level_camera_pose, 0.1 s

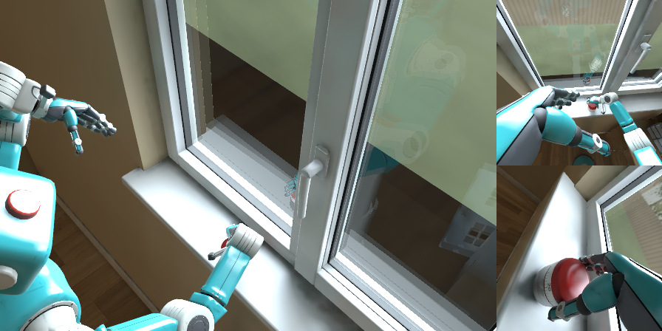R -32 1025 646, 0 100 0, -23 0 97, 63, tips 10 -8 81, 14 70 82, 3 70 82, -8 70 80, -18 68 68. L -251 598 586, 55 67 -50, -46 -26 -85, 63, tips 10 8 81, 14 -69 82, 3 -70 83, -8 -70 80, -19 -69 68. Camera 2308, 0 75 66, 100 0 0
R492756411500600500477500597063t500500500i500500500m500500500r500500500l500500500 L437650397555567450454474415063t500500500i500500500m500500500r500500500l500500500

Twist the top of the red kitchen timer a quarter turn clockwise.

R492758411500600500477500597063t500499500m500501500l500501500 L437650397554567450453474415063
